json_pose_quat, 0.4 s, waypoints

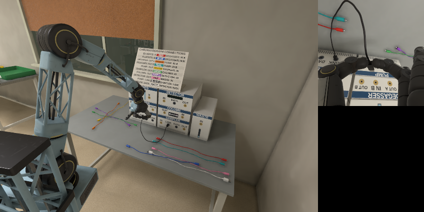R 627 -229 170, 36 -2 -93, 11 99 2, 7, tips 0 -18 159, 30 108 171, 0 12 161, -30 95 176. Base. Camera -340 -492 774, 88 13 -45, 16 -99 4
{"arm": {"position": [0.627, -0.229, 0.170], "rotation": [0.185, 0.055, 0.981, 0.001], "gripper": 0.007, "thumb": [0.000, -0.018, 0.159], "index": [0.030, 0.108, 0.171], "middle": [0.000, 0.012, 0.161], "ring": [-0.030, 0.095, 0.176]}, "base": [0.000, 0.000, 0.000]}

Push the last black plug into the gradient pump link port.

{"arm": {"position": [0.693, -0.253, 0.090], "rotation": [0.181, 0.054, 0.982, -0.026], "gripper": 0.000, "thumb": [0.000, 0.001, 0.148], "middle": [0.000, -0.016, 0.142], "ring": [-0.030, 0.094, 0.176]}}
